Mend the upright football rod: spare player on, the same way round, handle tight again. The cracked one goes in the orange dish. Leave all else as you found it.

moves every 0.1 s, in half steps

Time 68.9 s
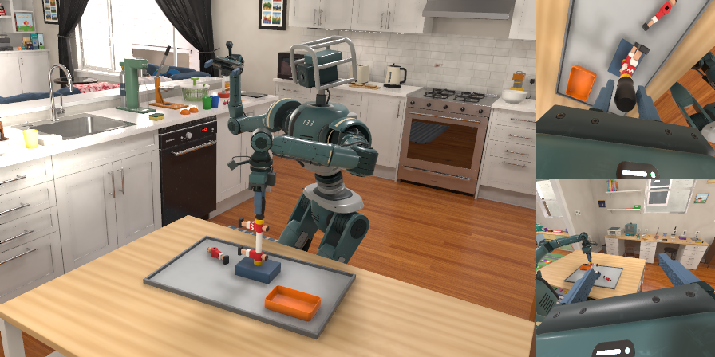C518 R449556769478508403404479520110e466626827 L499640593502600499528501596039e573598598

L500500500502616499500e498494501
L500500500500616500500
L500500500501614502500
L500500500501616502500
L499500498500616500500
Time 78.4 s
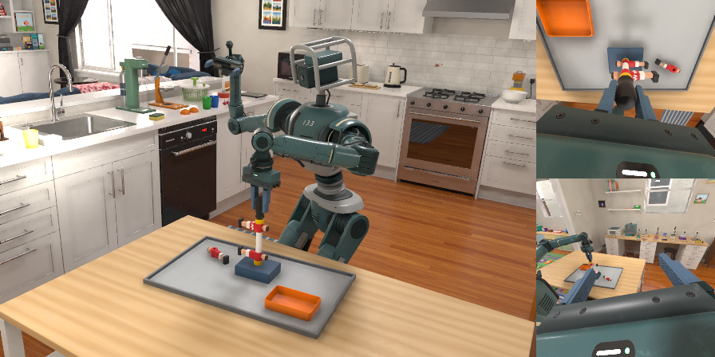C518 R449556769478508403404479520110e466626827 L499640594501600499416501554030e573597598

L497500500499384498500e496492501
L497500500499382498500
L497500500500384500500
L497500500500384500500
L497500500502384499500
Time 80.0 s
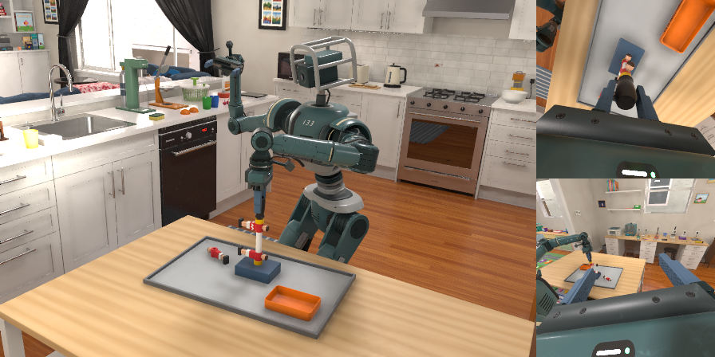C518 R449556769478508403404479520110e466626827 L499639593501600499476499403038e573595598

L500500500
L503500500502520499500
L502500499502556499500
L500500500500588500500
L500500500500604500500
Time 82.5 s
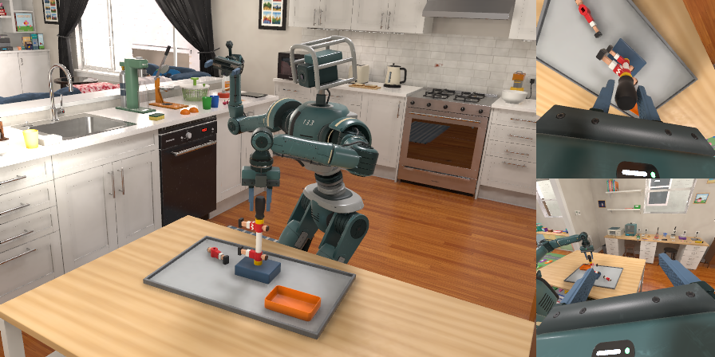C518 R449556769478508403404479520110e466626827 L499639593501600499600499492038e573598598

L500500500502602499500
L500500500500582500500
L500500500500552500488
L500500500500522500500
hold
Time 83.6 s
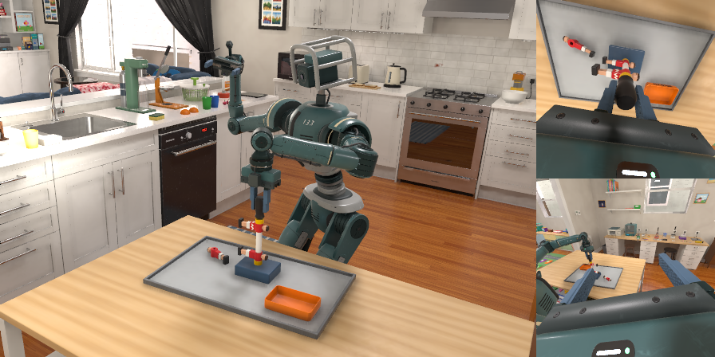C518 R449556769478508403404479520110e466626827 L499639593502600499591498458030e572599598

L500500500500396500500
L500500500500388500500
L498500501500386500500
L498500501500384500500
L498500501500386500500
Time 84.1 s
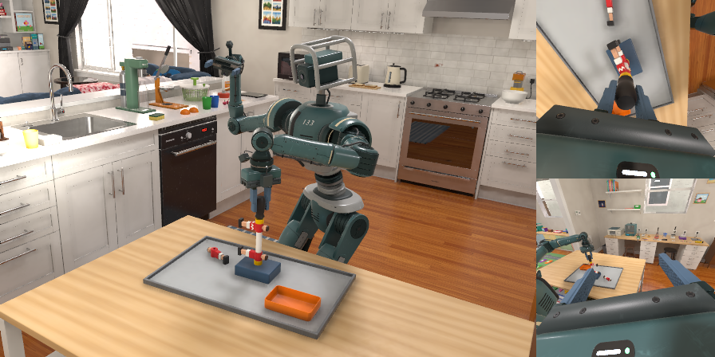C518 R449556769478508403404479520110e466626827 L499639593501600500583499555030e573598598

L498500501499384498500
L497500500499384498500e498492501
L497500500500384500500
L497500500500386500500
L497500500500384500500
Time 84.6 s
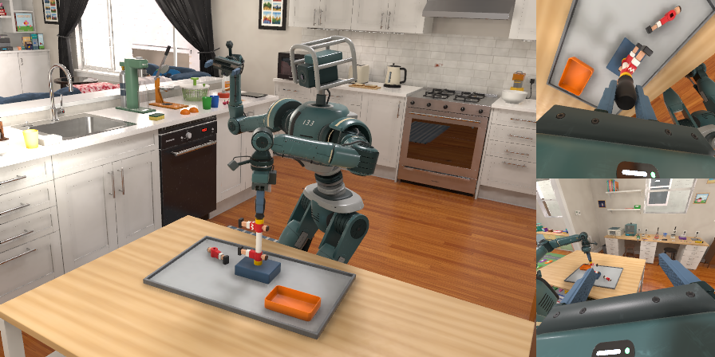C518 R449556769478508403404479520110e466626827 L499639593501600500504500600030e573597598

L497500500500384500500
L497500500500384500500e498490501
L497500500500384500500
L497500500499386498500
L499500498499386498500
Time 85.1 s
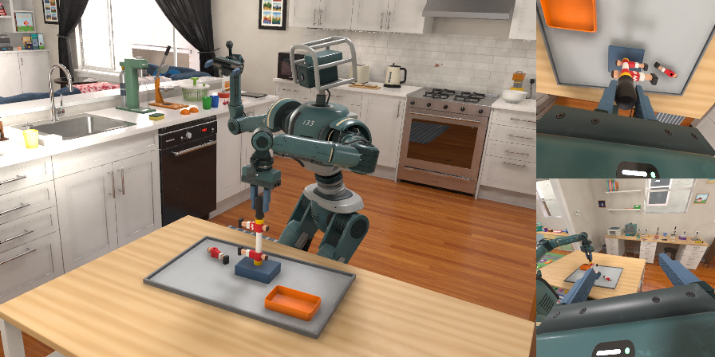C518 R449556769478508403404479520110e466626827 L499639594501600499411501545030e573596598

L499500498500384500500
L499500498500382500500
L499500498499384498500
L499500498500384500500
L499500498500386500500e498490501
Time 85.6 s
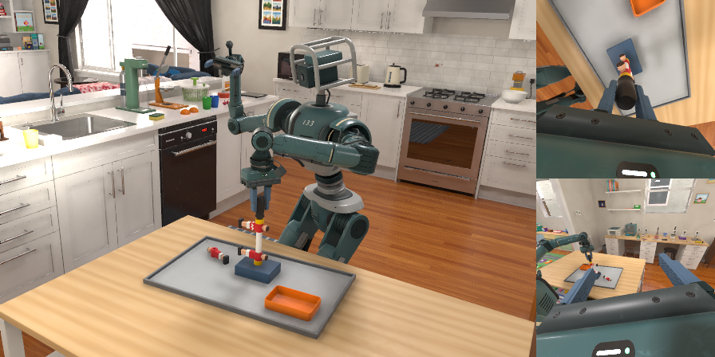C518 R449556769478508403404479520110e466626827 L499639593501600499417500444030e573596598

L499500498502384499500
L499500498502396499500
L500500500500420500500
L500500500500450500500
L500500500502478499500
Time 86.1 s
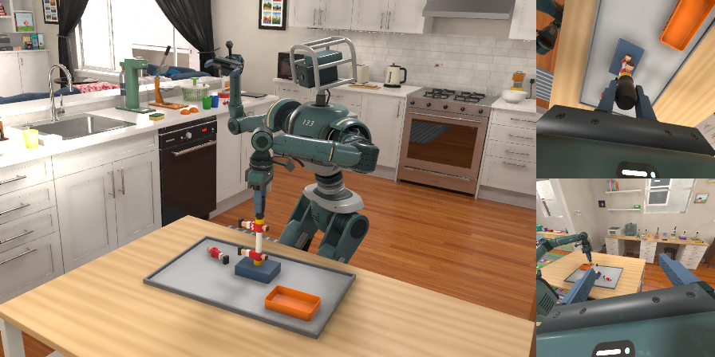C518 R449556769478508403404479520110e466626827 L499639593501600499474499403030e573595598

hold
hold
L500500500500500500510
L500500500500500500508
hold
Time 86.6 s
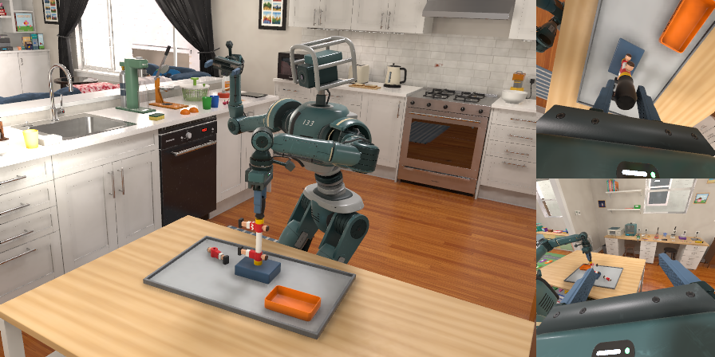C518 R449556769478508403404479520110e466626827 L499639593501600499475499403038e573595598

L500500500502500499500
L500500500502506499500
L500500500500538500500
L500500500500572500500
L500500500500596500500
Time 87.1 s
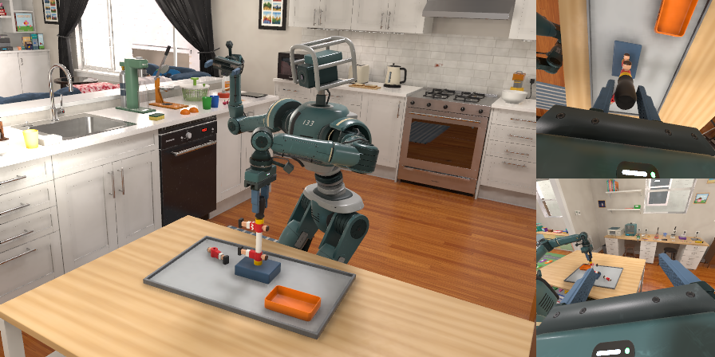C518 R449556769478508403404479520110e466626827 L499639593501600499443500418038e573595598

L500500500500608500500
L500500500500614500500e500498500
L500500500500614500500
L500500500500616500500
L500500500500616500500
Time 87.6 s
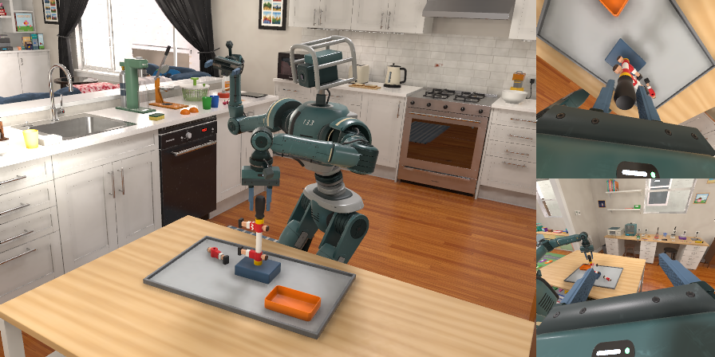C518 R449556769478508403404479520110e466626827 L499639593502600499400502507038e573596598

L500500500500616500500
L500500500501616502500e503498500
L500500500501616502500
L500500500500614500500
L500500500500614500500
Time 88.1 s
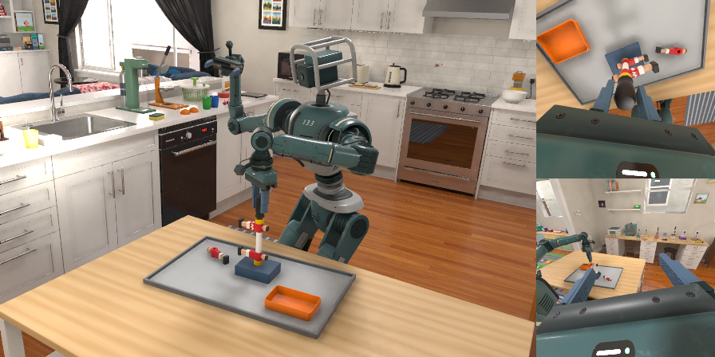C518 R449556769478508403404479520110e466626827 L499639593502600499457501590038e573597598

L500500500500616500500
L502500499500614500500
L502500499500616500500e503496500
L500500500500616500500
L500500500500616500500
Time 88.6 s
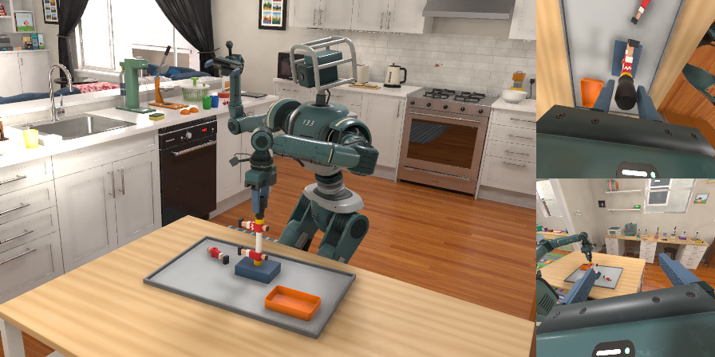C518 R449556769478508403404479520110e466626827 L499639593502600499547500588038e573597598

L500500500500616500500
L500500500502614499500
L500500500502614499500
L500500500500614500500e500498500
L500500500501614502500
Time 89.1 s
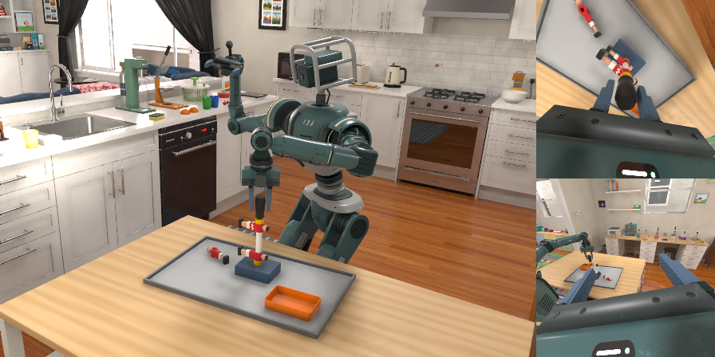C518 R449556769478508403404479520110e466626827 L499639593502600499600498492038e573598598

L500500500501612502500
L500500500500592500500
L500500500500568500488
L500500500500536500500
hold
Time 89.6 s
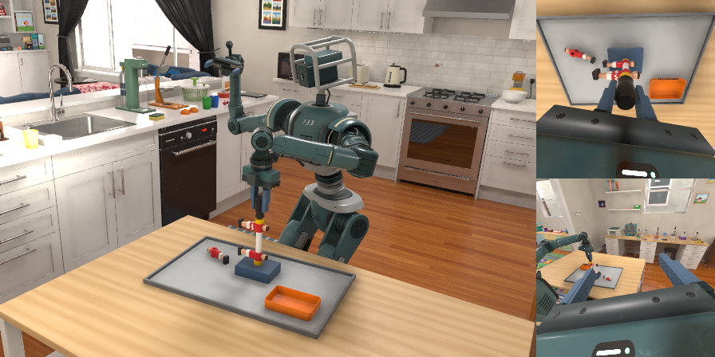C518 R449556769478508403404479520110e466626827 L499639593501600499577499436031e573598598

L500500500500502500500
L500500500500494500500
L500500500500462500495
L500500500500426500500e498490501
L500500500500402500500
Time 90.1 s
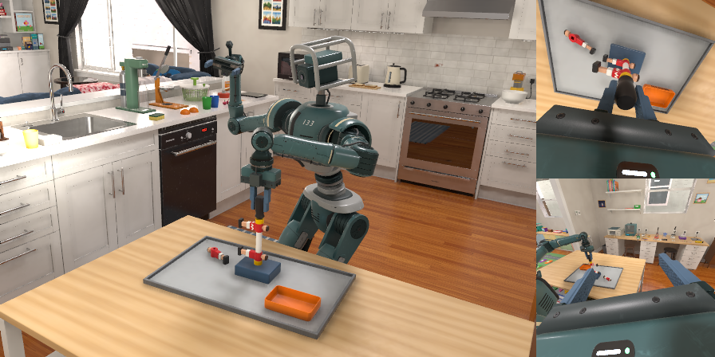C518 R449556769478508403404479520110e466626827 L499639593501600499594499467030e573598598

L500500500499392498500
L500500500499388498500
L500500500500384500500
L500500500500384500500
L500500500500384500500
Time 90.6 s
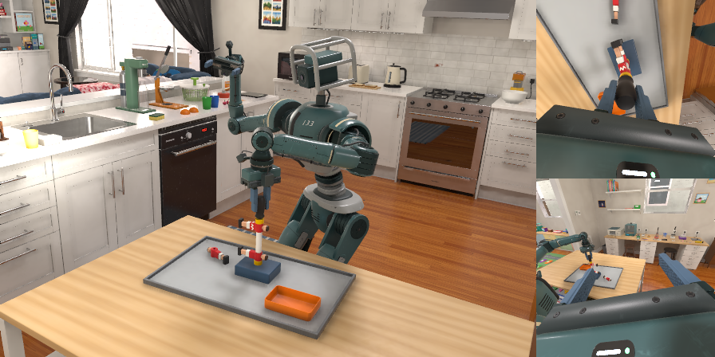C518 R449556769478508403404479520110e466626827 L499639593501600499583499555030e573598598

L498500501500384500500e500496500
L498500501500384500500
L497500500500384500500
L497500500500384500500
L499500498500384500500e498490501
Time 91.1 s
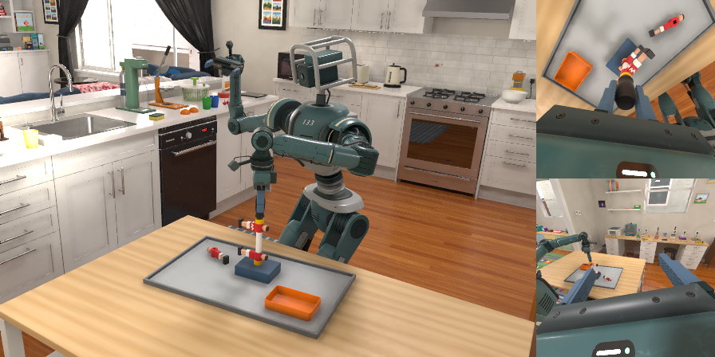C518 R449556769478508403404479520110e466626826 L499639593501600499483501598030e573597598

L499500498500384500500
L497500500500386500500
L497500500500384500500
L497500500500384500500
L499500498500386500500
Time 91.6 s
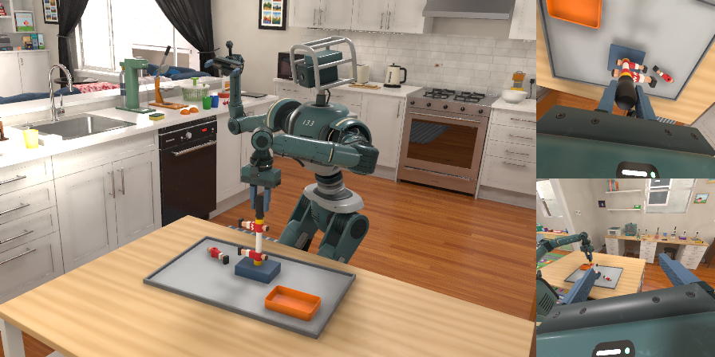C518 R449556769478508403404479520110e466626827 L499639593501600499406502535030e573596598

L499500498500386500500
L499500498500384500500e498490501
L499500498500384500500
L499500498500382500500
L499498498500384500500
